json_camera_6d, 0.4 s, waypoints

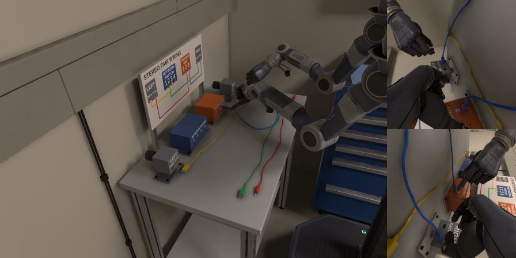R 287 -237 1472, -62 40 68, -44 54 -72, 10, tips 17 30 107, 18 65 108, 7 44 74, -10 40 66, -21 39 60. L 204 -127 1342, -63 39 68, -45 53 -72, 67, tips 17 10 123, 15 -101 125, 7 -43 74, -10 -40 66, -21 -39 60. Base. Camera 736, -9 -82 -56
{"right": {"position": [0.287, -0.237, 1.472], "rotation": [0.648, 0.745, 0.159, -0.442, 0.538, -0.718], "gripper": 0.010, "thumb": [0.017, 0.030, 0.107], "index": [0.018, 0.065, 0.108], "middle": [0.007, 0.044, 0.074], "ring": [-0.010, 0.040, 0.066], "little": [-0.021, 0.039, 0.060]}, "left": {"position": [0.204, -0.127, 1.342], "rotation": [0.638, 0.754, 0.160, -0.450, 0.533, -0.717], "gripper": 0.067, "thumb": [0.017, 0.010, 0.123], "index": [0.015, -0.101, 0.125], "middle": [0.007, -0.043, 0.074], "ring": [-0.010, -0.040, 0.066], "little": [-0.021, -0.039, 0.060]}, "base": [0.000, 0.000, 0.000]}

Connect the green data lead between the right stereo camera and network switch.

{"right": {"position": [0.287, -0.237, 1.472], "rotation": [0.648, 0.745, 0.159, -0.442, 0.538, -0.718], "gripper": 0.015, "thumb": [0.018, 0.023, 0.114], "index": [0.016, 0.074, 0.117], "middle": [0.007, 0.044, 0.074], "ring": [-0.010, 0.040, 0.066], "little": [-0.021, 0.039, 0.059]}, "left": {"position": [0.204, -0.127, 1.342], "rotation": [0.638, 0.753, 0.159, -0.450, 0.533, -0.717], "gripper": 0.069, "thumb": [0.015, 0.013, 0.123], "index": [0.016, -0.105, 0.123], "middle": [0.007, -0.043, 0.075], "ring": [-0.010, -0.040, 0.066], "little": [-0.021, -0.039, 0.060]}, "base": [0.000, 0.000, 0.000]}
